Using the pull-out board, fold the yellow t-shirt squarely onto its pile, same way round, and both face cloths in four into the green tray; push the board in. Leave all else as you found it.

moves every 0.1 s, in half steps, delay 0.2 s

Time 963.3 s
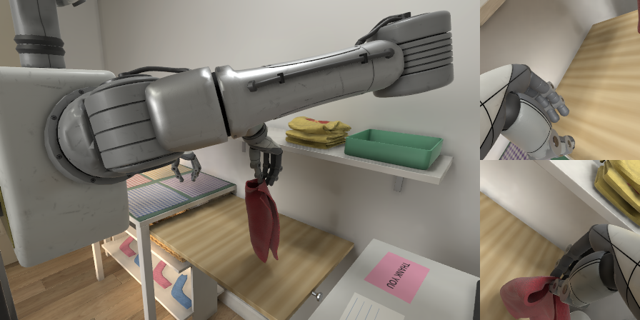C516 R517569431499600499566501575000t518549632i524565635m506561635r489558631e560491354 L453594501510599510403512481028t515471634i525427636m507428635r488427632e338568486

R445518496497494505500t504533481 L505504487500496500500t500499500i500501500
R453520496497494503500t504533481 L505504487500496500500
R461520498499494502500t504533481 L505504487
R473522501500494500500t504533481 L505506489498496501500
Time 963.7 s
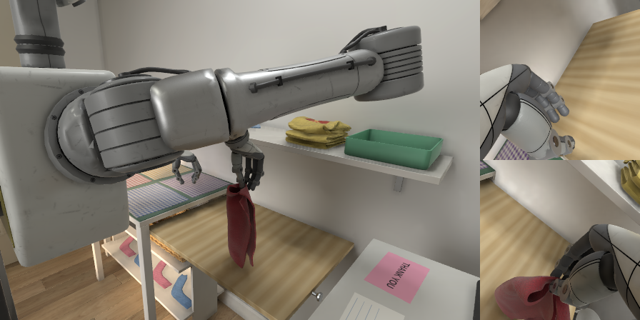C516 R504573431496600496563506578000t518549632i523565635m506561635r489558631e558494365 L454596499509599509403511479027t515471634i525428636m507428635r488427632e340570485

R483522504500496500500t504533481 L505506489
R496522509502498499500t504533481 L505504489500496500500
R507522514504498499500t504533481 L507504487500496500500
R516520519505498497500t504533481 L506506485
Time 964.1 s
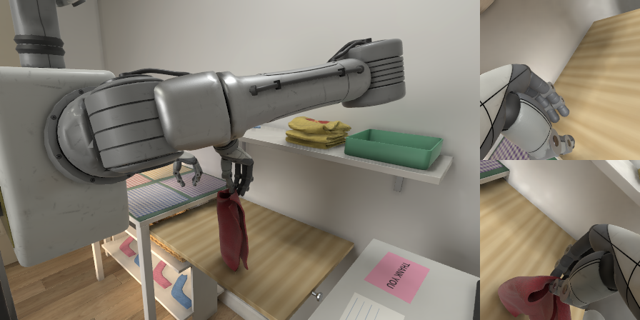C516 R498577432496600495560506580000t518549632i523565635m506561635r489558631e556497372 L455597497508599508403510476026t515471634i525428636m507428635r488427632e342573485

R521520522505500495500t504533481 L506508483499496502500
R525522525505500495500t504533481 L507510481498494501500
R526524527505500495500t504533481 L509510480498494499500
R528530526505500495500t504533481 L510512476498494499500
